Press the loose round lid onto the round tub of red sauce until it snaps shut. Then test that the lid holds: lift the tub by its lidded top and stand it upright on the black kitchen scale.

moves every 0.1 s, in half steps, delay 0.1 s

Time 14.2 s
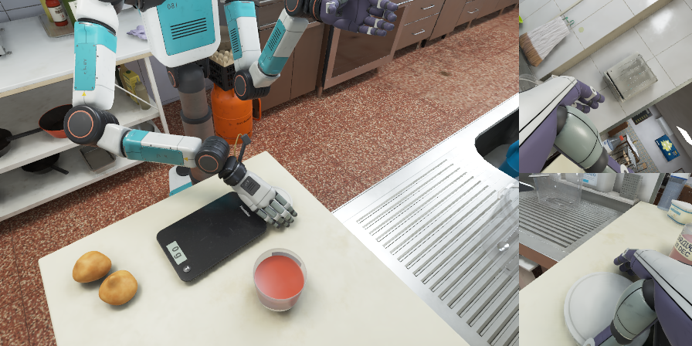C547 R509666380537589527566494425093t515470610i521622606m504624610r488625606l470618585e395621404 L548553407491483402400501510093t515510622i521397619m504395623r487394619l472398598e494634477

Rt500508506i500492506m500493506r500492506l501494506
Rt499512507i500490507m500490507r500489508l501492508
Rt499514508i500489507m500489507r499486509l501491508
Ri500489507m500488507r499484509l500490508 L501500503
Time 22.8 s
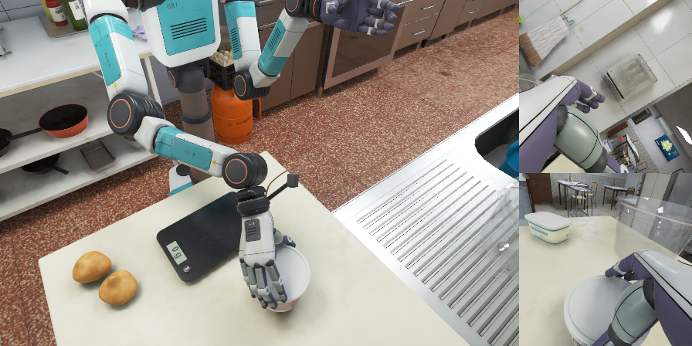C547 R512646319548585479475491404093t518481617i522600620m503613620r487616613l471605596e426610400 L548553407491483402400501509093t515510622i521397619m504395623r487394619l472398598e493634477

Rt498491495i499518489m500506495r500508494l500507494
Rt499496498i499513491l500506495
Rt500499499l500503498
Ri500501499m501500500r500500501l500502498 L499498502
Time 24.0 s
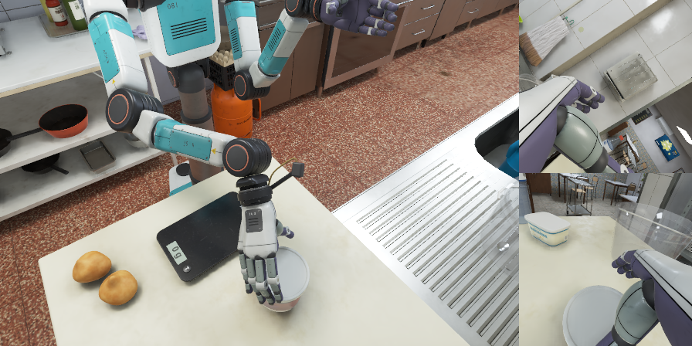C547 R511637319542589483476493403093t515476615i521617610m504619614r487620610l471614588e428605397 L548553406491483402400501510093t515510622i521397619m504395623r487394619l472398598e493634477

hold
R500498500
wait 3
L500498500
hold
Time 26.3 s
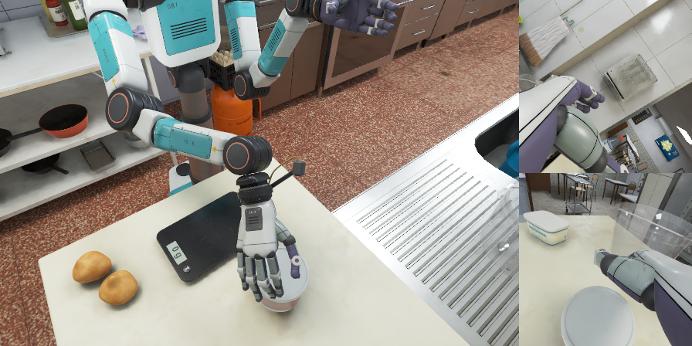C547 R511637319541590484476493403000t547576589i517576624m504568618r489579617l469583602e428604397 L548553407491483402400501509093t515510622i521397619m504395623r487394619l472398598e493634477

Rl511451474
R500498500t486484493i500495499r501483476l509480476
Rt495496495i500497499m500497494r502495489l505495491
R499500502498500499500t497497498i500496499r501498493l502497494
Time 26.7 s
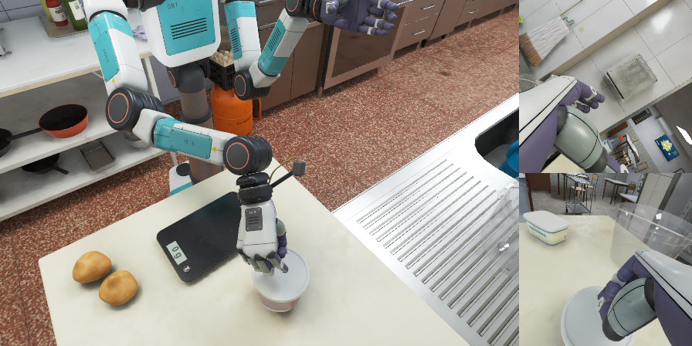C547 R511637319541590484476493403000t523547580i517554620m506537589r491532581l480533575e428604397 L549553406491483402400501509093t515510622i521397619m504395623r487394619l472398598e493634477

R498506505490500507500i500496499m500499498l501499496
R494514508484502517500 L499498502
R495518506480504520500
R494522504480504520500 L501500498
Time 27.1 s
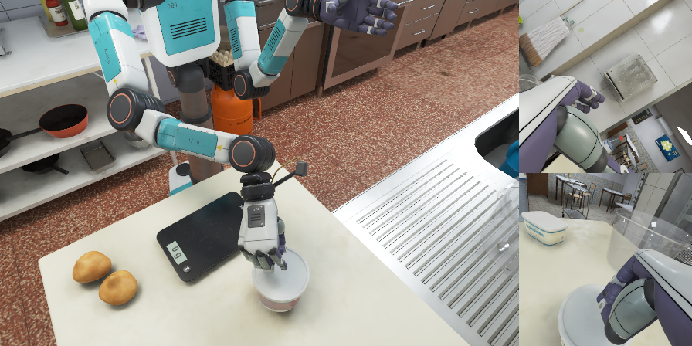C547 R510639320532591474476481405000t522546580i518550619m506536587r492532578l480532571e429606398 L549553407491483402400501509093t515510622i521397619m504395623r487394619l472398598e493634477

R493520506479504521500i500499500
R492520507480504520500e508504506 L497498501
R496524505488502512500
R497526501
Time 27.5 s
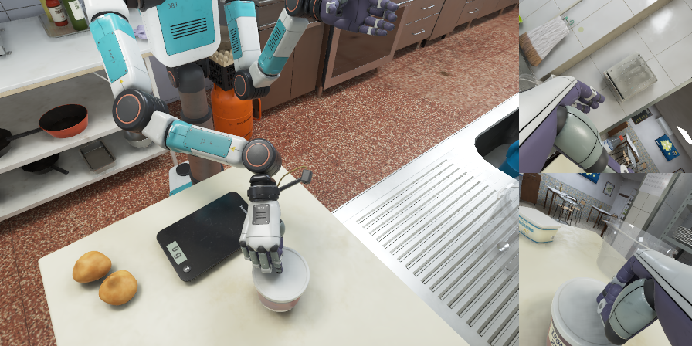C547 R508644320519590461478465409000t522546580i518550619m506536587r492532578l480532571e431607400 L549553406490483402400501510093t515510622i521397619m504395623r487394619l472398598e493634477

R501532503 L499500502
R499542502
R500548500
R500552500
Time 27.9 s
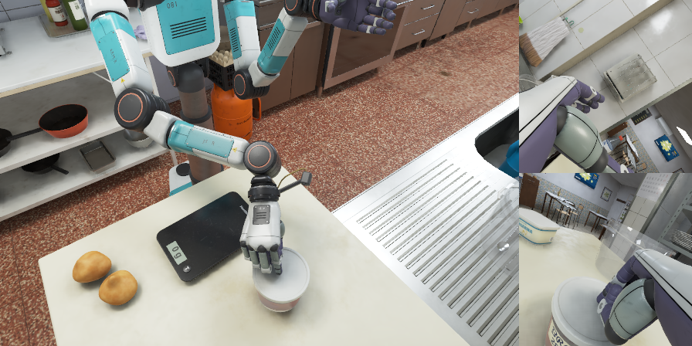C547 R508644320520589459477463410000t522545580i518551620m506536587r492532578l480532571e431608401 L548553408491482402400501509093t515510622i521397619m504395623r487394619l472398598e493634477

R500556500
R499558497i500498499
R499558497
R499556497i501497499
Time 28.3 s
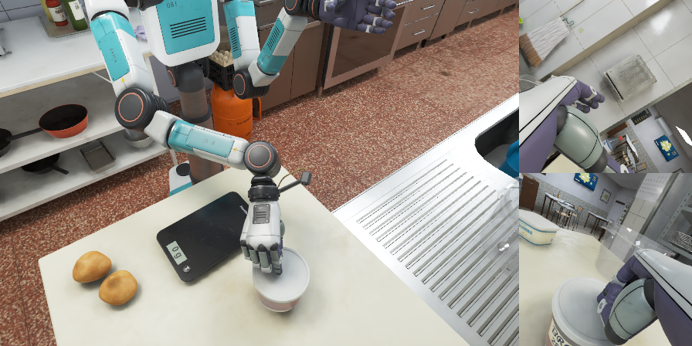C547 R508644320520589458477463410000t522546580i517551620m506536587r492532578l480532571e431608401 L548552408491482402400501509093t515510622i521397619m504395623r487394619l472398598e493634477

R499542497
R499524497511500500500
R499506497512500497500i500496499
R497490497515498491500
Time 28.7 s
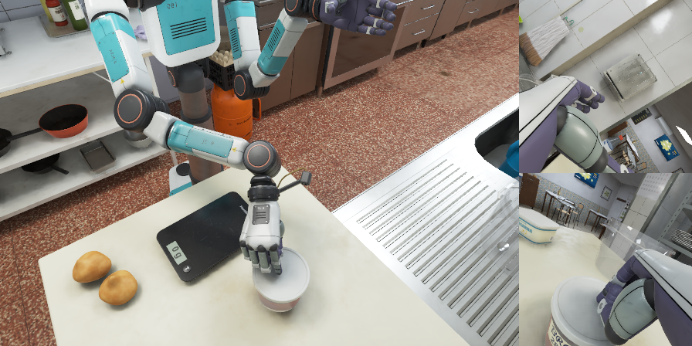C547 R508644320520590462477466409000t522546580i518551620m506536587r492532578l480532571e430608400 L548553407490483402400501510093t515510622i521397619m504395623r487394619l472398598e493634477

R501476494521496483500
R503466493524496476500i500499500
R505466494525496474500i500501500
R505472494523496478500e489484486
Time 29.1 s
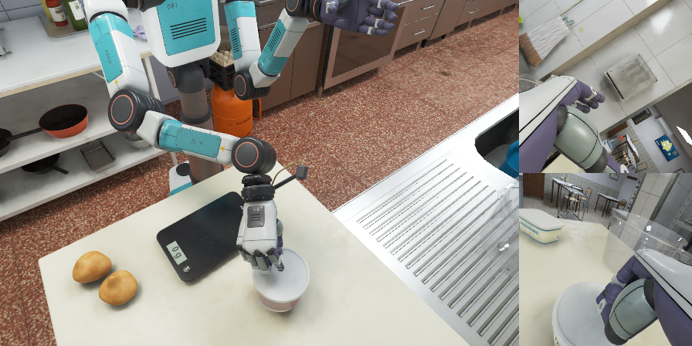C547 R509639320533591475476483404000t522545580i518549619m506536587r492532578l480532571e428607399 L549553407491483402400501509093t515510622i521397619m504395623r487394619l472398598e494634477

R502482496513498486500e492488490
R498492499504500495500 L497498501
R499498502
L500500500
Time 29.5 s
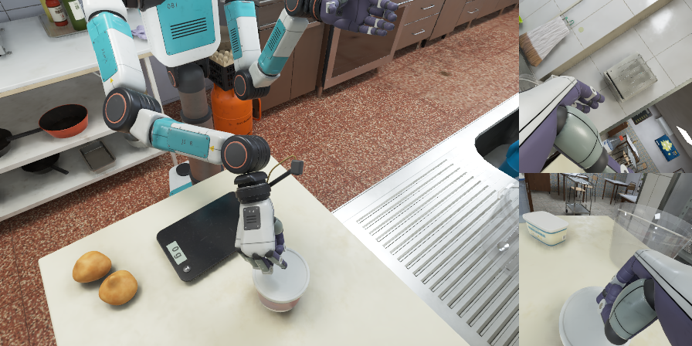C547 R510636319541590484476493403000t522545580i518550619m506536587r492532578l480532571e427604397 L548553407491483402400501509093t515510622i521397619m504395623r487394619l472398598e493634477

hold
hold
Rt499500503i499505501m500501500
Rt496495522i498526504m499510512r499502507l500500501
Rt496475540i498552498m498538527r497521527l497508516
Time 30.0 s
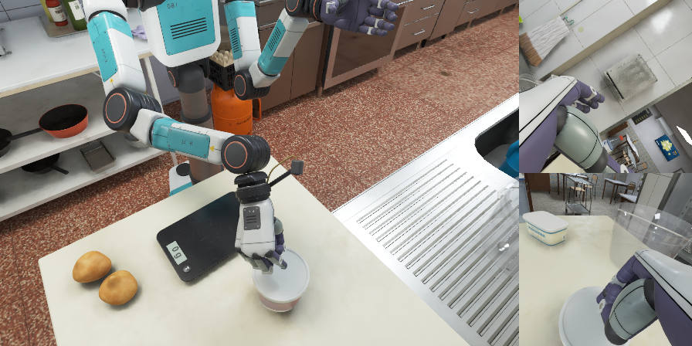C547 R510636319541590483476493403000t521546582i517553620m506537588r491532578l480532571e427604397 L549553406491483402400501509093t515510622i521397619m504395623r487394619l472398598e493634477

Rt497444536i502568482m498572522r495563536l491539532
Rt496425505i505554476m499576504r496583519l488573519
Rt496444489i503527482m500553492r500573497l490577493
Rt496469484i503510490m500525492l495553475
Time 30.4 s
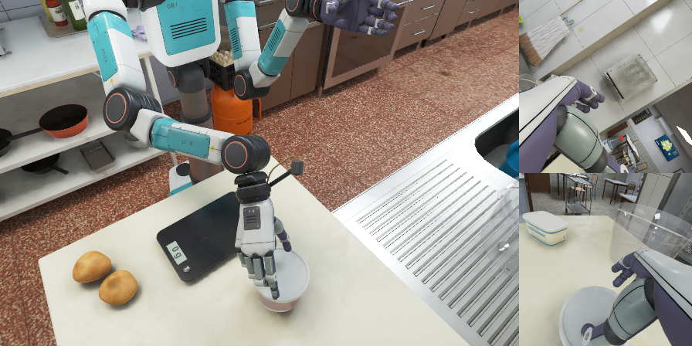C547 R510636319541590484476493403093t516484619i519625605m504613611r486602614l470586603e427604397 L549553406491483402400501509093t515510622i521397619m504395623r487394619l472398598e493634477

Rt500488490m500513494r501516491l500523480
Rt501496495m500507496r500509493l501508490
hold
R503508499503500499500t500502501i500497504m500495505r500497504l502498502
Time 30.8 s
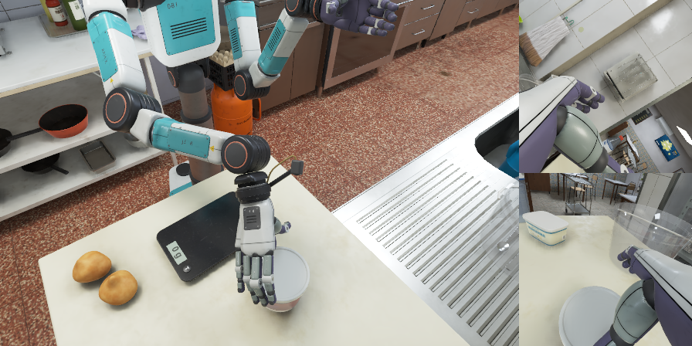C547 R510636319541590483476493403093t515464606i521630599m504631604r488629602l468623578e427604397 L549553406491483402400501509093t515510622i521397619m504395623r487394619l472398598e493634477

R510526498509500500500t500504503i500495505m500495505r500496504l502496505
R514538498515500500500t500504503m500495505r500495505l501497504
R512544497517500501500t500505502i500496503m500497502
R505540498513500501500t500502501l500499502
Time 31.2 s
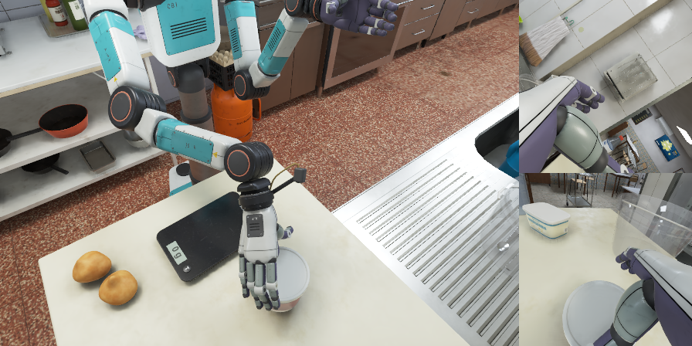C547 R512643319541591491476501403093t515467608i521626604m504626609r488627605l469620582e433602398 L549553406491483402400501509093t515510622i521397619m504395623r487394619l472398598e493634477

R501530498l500501499
R500518500t500501500l501499501
R499506502500500500500
R499500502l500499501
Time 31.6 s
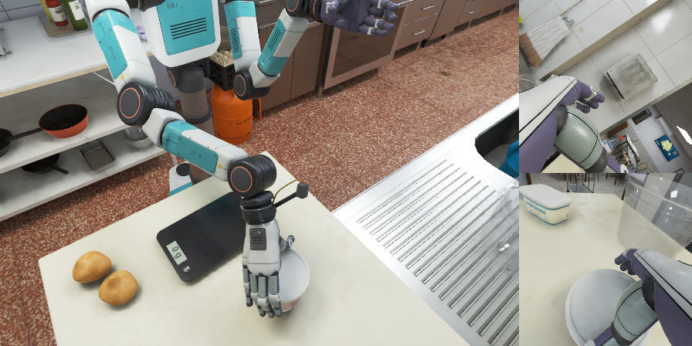C547 R512649319541591495476505403093t515469609i521624605m504625609r488626606l470620583e435602399 L548553406491483402400501509093t515510622i521397619m504395623r487394619l472398598e493634477

hold
hold
R499498502
Rt501501501i501499501m500499501r500497502l500501499
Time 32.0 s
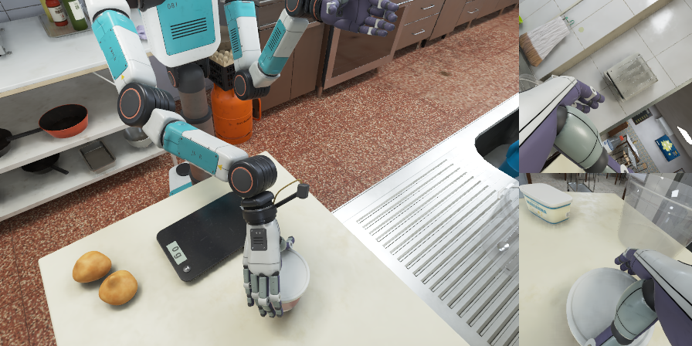C547 R513649319541591495476505403093t514470610i521624605m504625609r488626606l470619583e435602399 L549553407491483402400501509093t515510622i521397619m504395623r487394619l472398598e493634477

Rt501503505i501495504m500495504r500493505l501498502
Rt501509507i500492507m500492507r500490507l502495506
Rt500512507i500490508m500490508r500489508l502492508
R498500499500500500500t500507505i500489507m500489507r500489507l501492508
